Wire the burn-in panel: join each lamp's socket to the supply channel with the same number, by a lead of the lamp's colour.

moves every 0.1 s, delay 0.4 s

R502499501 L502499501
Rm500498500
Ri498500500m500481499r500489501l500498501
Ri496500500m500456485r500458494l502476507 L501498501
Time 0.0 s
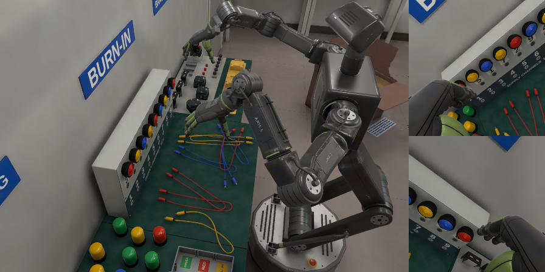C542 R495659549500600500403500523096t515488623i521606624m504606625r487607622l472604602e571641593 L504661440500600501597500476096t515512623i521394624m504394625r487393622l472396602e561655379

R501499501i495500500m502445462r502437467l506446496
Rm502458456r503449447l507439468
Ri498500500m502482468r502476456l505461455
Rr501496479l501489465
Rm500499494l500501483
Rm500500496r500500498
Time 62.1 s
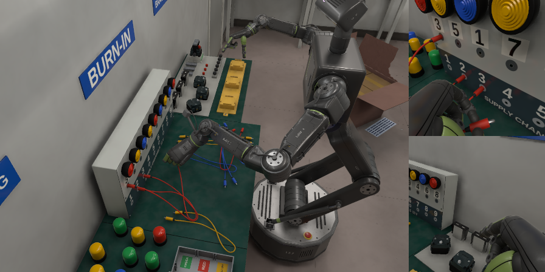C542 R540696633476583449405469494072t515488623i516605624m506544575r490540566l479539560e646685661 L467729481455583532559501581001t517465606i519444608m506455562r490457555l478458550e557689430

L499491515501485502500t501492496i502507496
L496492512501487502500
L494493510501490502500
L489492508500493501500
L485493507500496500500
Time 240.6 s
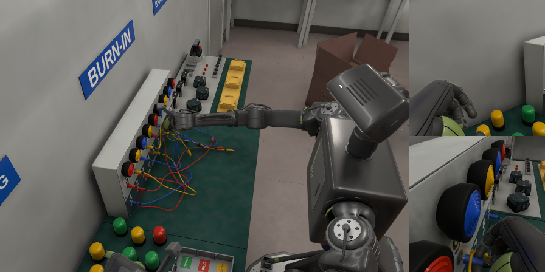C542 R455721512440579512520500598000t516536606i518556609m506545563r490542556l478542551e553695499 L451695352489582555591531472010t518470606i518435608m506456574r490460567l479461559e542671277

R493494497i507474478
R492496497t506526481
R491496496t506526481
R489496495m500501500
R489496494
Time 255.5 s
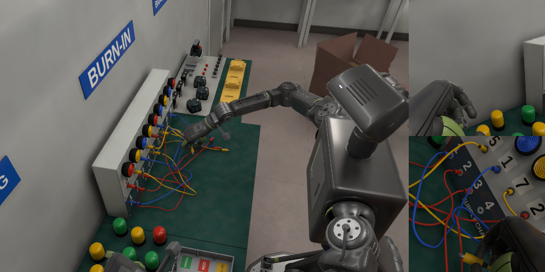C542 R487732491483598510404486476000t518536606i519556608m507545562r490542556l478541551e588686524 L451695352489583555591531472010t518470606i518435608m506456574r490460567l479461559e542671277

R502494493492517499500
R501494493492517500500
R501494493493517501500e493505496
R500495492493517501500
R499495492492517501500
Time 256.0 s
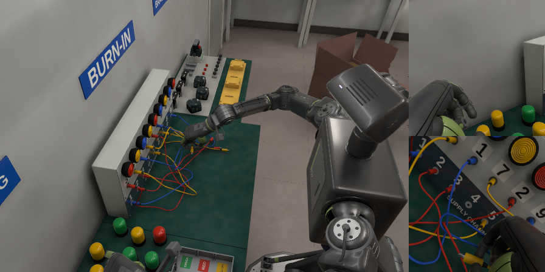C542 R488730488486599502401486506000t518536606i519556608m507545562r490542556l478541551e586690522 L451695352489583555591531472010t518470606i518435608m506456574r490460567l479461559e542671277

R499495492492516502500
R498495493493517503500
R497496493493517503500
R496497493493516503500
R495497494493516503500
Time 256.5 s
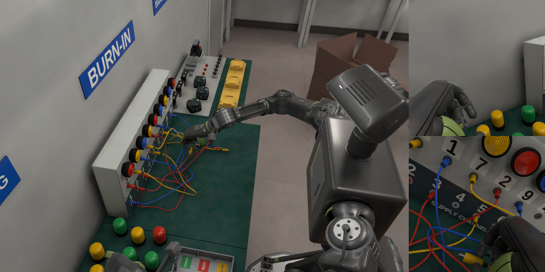C542 R487727483484598492408488538000t518536606i519556608m507545562r490542556l478541551e582694519 L451695352489583555591531472010t518470606i518435608m506456574r490460567l479461559e542671277

R495498494493517504500
R494498495493517505500
R494499496494517505500
R493499496495517505500
R493500496495517506500e488509486
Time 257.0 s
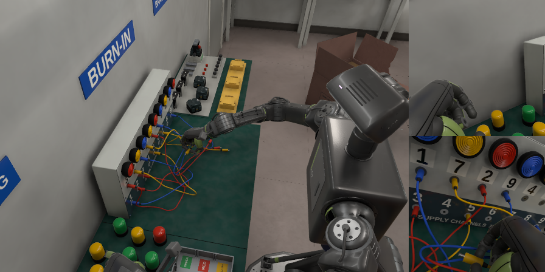C542 R484726479473595485427491568000t518536606i519556608m507545562r490542556l478541551e577700513 L451695352489583555591531472010t518470606i518435608m506456574r490460567l479461559e542671277

R493500497495516506500
R493500498495516506500
R493501498495516507500
R492501498496517507500
R492502498496517507500
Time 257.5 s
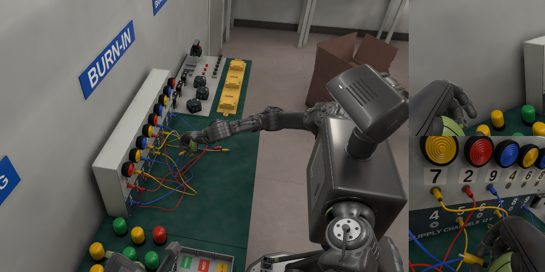C542 R479726477459590485453493588000t518536606i519556608m507545562r490542556l478541551e571706505 L451695352489583555591531472010t518470606i518435608m506456574r490460567l479461559e542671277

R492502498497516508500
R493502499498516508500
R494503499498517508500
R493504499498516508500e489505481
R493504499498515507500e489503482
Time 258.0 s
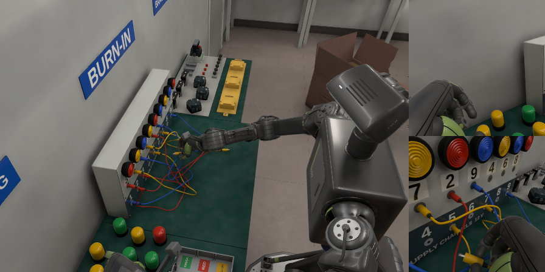C542 R474727476444583493483496598000t518536606i519556608m507545562r490542556l478541551e565712496 L451695352489582555591531472010t518470606i518435608m506456574r490460567l479461559e542671277

R493503500499513507500e490502483
R492505500500511506500e491502484
R491507500500508504500
R489510500500505502500
R485517501500502501500
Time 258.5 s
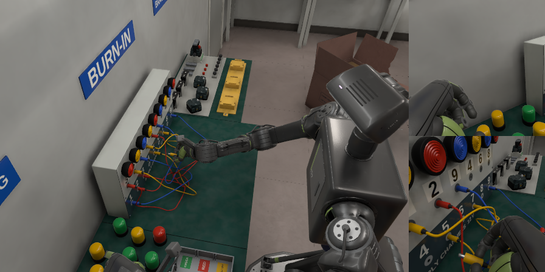C542 R469728476435575507509499600000t518536606i519556608m507545562r490542556l478541551e560714486 L451695352489582555591531473010t518470606i518435608m506456574r490460567l479461559e542671277

R482523502
R483525503
R486523504
R491517503
R495511503
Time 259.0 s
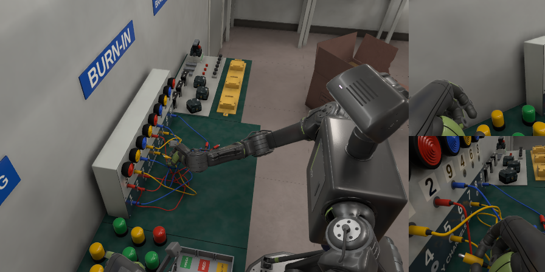C542 R461737476432572514520500598000t518536606i519556608m507545562r490542556l478541551e556715479 L451695352489582555591531473010t518470606i518435608m506456574r490460567l479461559e542671277

R498505502
R500502501
hold
hold
hold
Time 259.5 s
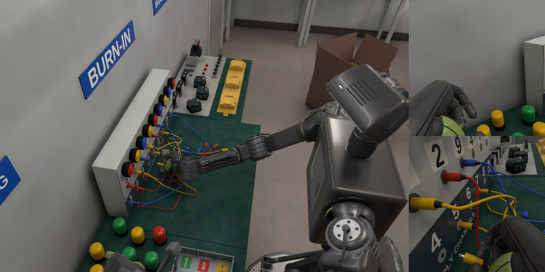C542 R456745478432572514520500598000t518536606i519556608m507545562r490542556l478541551e554715475 L451695352489582555591531472010t518470606i518435608m506456574r490460567l479461559e542671277

hold
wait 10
R496501502
R492503502
R490505502
R491506502
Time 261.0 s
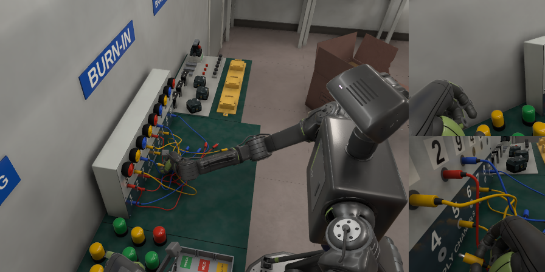C542 R456745478432572514520500598000t518536606i519556608m507545562r490542556l478541551e554715475 L451695352489582555591531472010t518470606i518435608m506456574r490460567l479461559e542671277

R491504503
R491502503
R492502502
R494502502
R496501502
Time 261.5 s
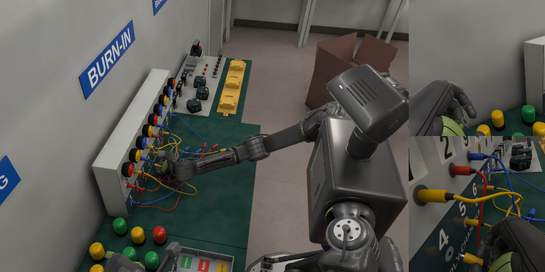C542 R451747479432572514520500598000t518536606i519556608m507545562r490542556l478541551e551713472 L451695351489582555591531473010t518470606i518435608m506456574r490460567l479461559e542671277

R496500502
R497498501e495495501
R497495501
R497492501
R497491501
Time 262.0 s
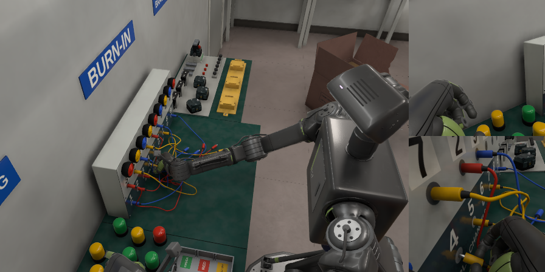C542 R448748479432572514520500598000t517536606i519556608m507545562r490542556l478541551e548711470 L451695352489582555591531472010t518470606i518435608m506456574r490460567l479461559e542671277

R497492500
hold
hold
R497491498t504520488i504481487r500501500
R496488497t505525483i506477482
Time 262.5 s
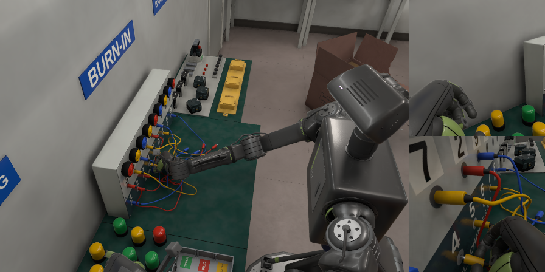C542 R448747479433572514520500598000t516536606i518557608m507545562r490542556l478541551e548710471 L451695352489582555591531472010t518470606i518435608m506456574r490460567l479461559e542671277

R494489496t505525482i506476481
R492492496t505526482i506475480
R490492496
R489492495i506474479
R489493494t507526481i507473478
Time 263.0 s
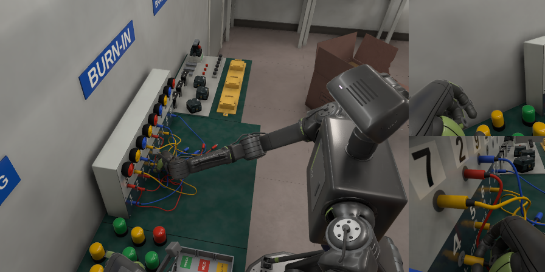C542 R448745479433573514521500598000t516537606i518557609m507545562r490543556l478541551e547709471 L451695352489583555591531472010t518470606i518435608m506456574r490460567l479461559e542671277

R488493494
R488493494
hold
hold
hold
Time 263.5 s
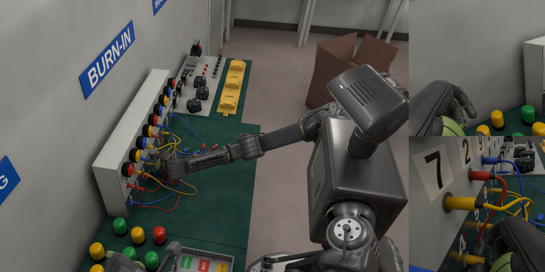C542 R446745478433573515522500598000t514539606i518560610m507545562r490543556l478541551e545708469 L451695352489582555591531472010t518470606i518435608m506456574r490460567l479461559e542672277

R496496498500499501500t507520484i507473480m500500501
R501498500500500500500t505509494i504484489m500499505r500498504l500500502
R501499500t504496500i501498496m500498510r500496505l500499503
R501498499t503490501i500504499m500500508r500498505l501498507
R506495498t502489501i499505499m500500503r500499504
R512492498t500491502i499505500m500500503r500500504
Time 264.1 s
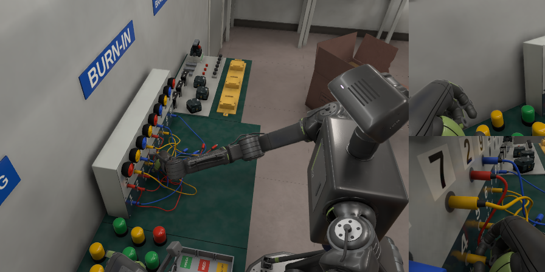C542 R446745478433573516522500597000t515539606i518560610m507545563r490543556l478541551e545708469 L451695352489582555591531472010t518470606i518435608m506456574r490460567l479461559e542672277

R521489497t500498500m500499503r500500505l500500502
R527486496500498500500i500501500r500500504
R527486497501495499500i500499500
R525487497501492499500i500498500r500501500e518506523
R523488497502488498500
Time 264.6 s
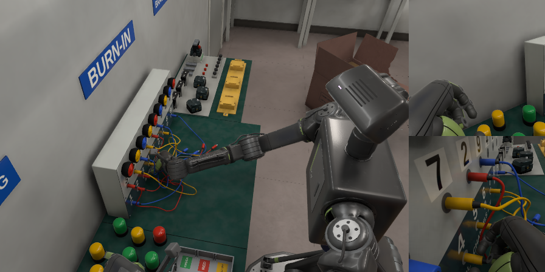C542 R451742477433573515522500598012t518528607i517566608m507543573r490540565l479539559e548711472 L451695351489582555591531473010t518470606i518435608m506456574r490460567l479461559e542671277

R522489497502485498500
R523489496503483498500
R524488497503482498500
R524487498503481498500
R524486500503481498500
